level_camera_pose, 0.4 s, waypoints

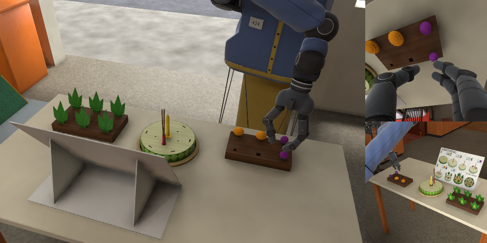R 328 634 745, -16 97 -20, 80 1 -59, 30, tips 0 -27 176, 15 26 178, -15 25 178. Base. Camera 1542, 1 60 80, 100 -2 0
R582658436484597480580501441030t500500500i500500500m500500500 B500500500

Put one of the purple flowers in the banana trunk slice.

R587661435484597479580501441030t500500499
